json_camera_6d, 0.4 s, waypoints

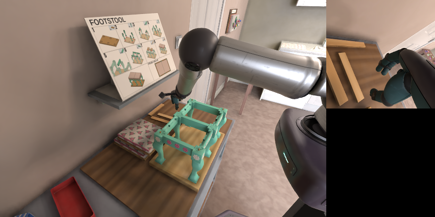R 75 -22 971, 7 70 71, -19 -69 70, 38, tips 15 20 124, 23 73 125, 6 73 125, -10 40 66, -22 39 60. Base. Camera 659, 1 -84 -55
{"arm": {"position": [0.075, -0.022, 0.971], "rotation": [-0.980, 0.184, -0.079, -0.186, -0.691, 0.698], "gripper": 0.038, "thumb": [0.015, 0.020, 0.124], "index": [0.023, 0.073, 0.125], "middle": [0.006, 0.073, 0.125], "ring": [-0.010, 0.040, 0.066], "little": [-0.022, 0.039, 0.060]}, "base": [0.000, 0.000, 0.000]}

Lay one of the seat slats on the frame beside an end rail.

{"arm": {"position": [0.069, 0.023, 1.036], "rotation": [-0.946, -0.148, 0.289, 0.320, -0.574, 0.753], "gripper": 0.038, "thumb": [0.015, 0.021, 0.124], "index": [0.024, 0.074, 0.125], "middle": [0.006, 0.074, 0.125], "ring": [-0.010, 0.040, 0.066], "little": [-0.021, 0.039, 0.059]}, "base": [0.000, 0.000, 0.000]}
